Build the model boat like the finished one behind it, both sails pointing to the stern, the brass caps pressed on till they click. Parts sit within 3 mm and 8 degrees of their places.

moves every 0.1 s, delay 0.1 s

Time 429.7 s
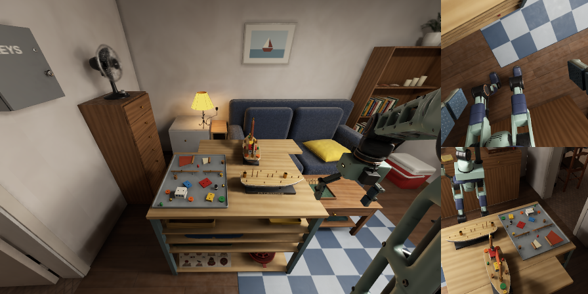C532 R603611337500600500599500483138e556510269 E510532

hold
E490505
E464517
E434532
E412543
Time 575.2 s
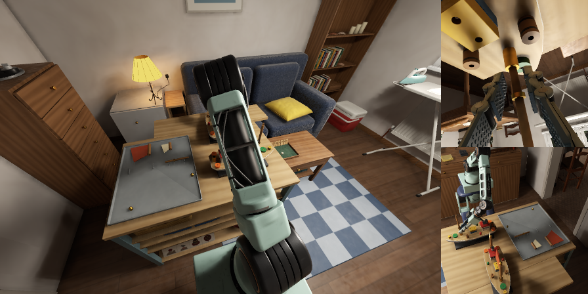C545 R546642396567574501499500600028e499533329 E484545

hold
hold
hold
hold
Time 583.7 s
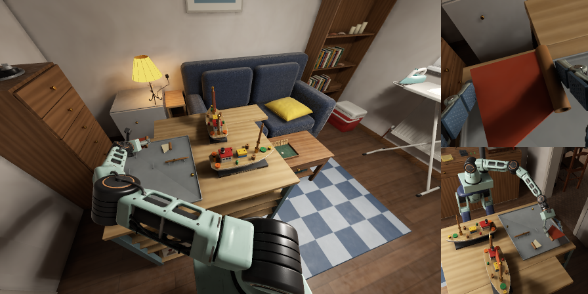C545 R376651412476557578596500530113e439576290 E484545

R518447497
R522450497498500499500
R526452496496498498500e520448498
R531454496493496497500e531441507
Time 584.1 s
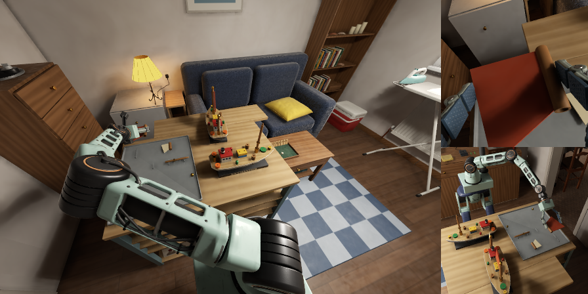C545 R384628411476559577595500530113e445554287 E484545

R534457495489494496500e543438517
R538460495487492495500
R539464494486490494500
R539468493485490493500
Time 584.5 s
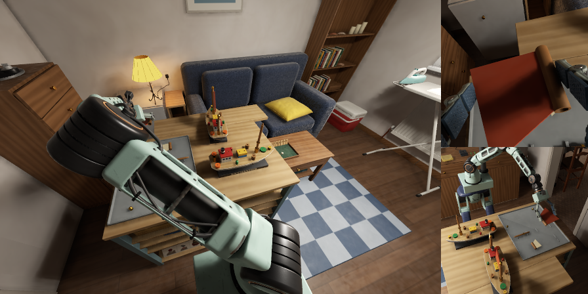C545 R397612409473569567592499538113e460534292 E484545

R540471493485490493500
R540476494485490492500
R540479494485490491500
R540482494486490490500
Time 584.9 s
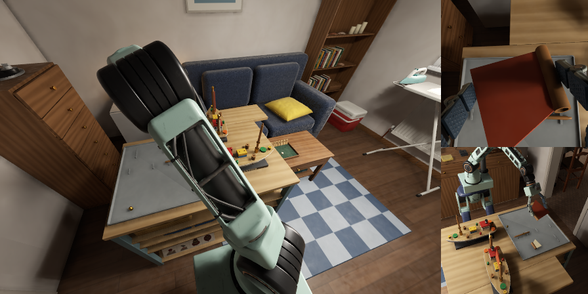C545 R413599406472584546585500553113e478522300 E484545

R539485494486490490500
R539486494487490490500
R539488494487490489500
R540490494487490488500
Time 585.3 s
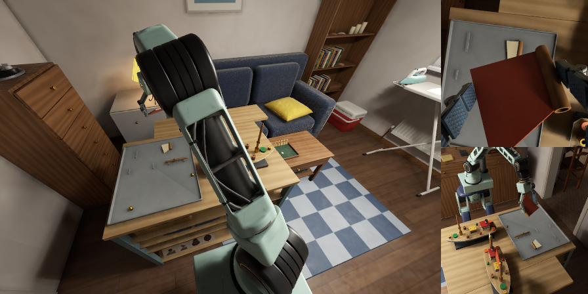C545 R432591402480595522574500567113e486522309 E484545

R540492494488490488500
R541492494489490487500
R541492493489491487500
R541494493489491486500
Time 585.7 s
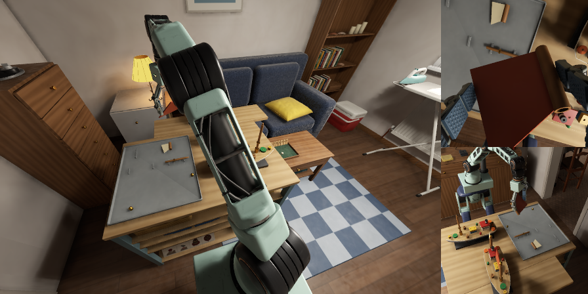C545 R449586399495600504563499578113e488527318 E484545

R542495494490490486500
R544496493491490486500
R545496493491490485500
R547497493492490485500
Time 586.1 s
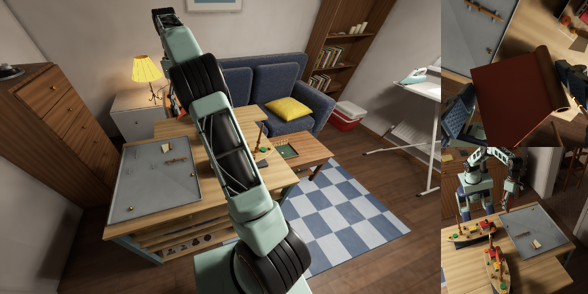C545 R465584397512599493552500586113e489531322 E484545

R549498493492490484500e499500498
R551498491493490484500e498494493
R553498491494490484500e500489488
R555500491495491485500e503485485
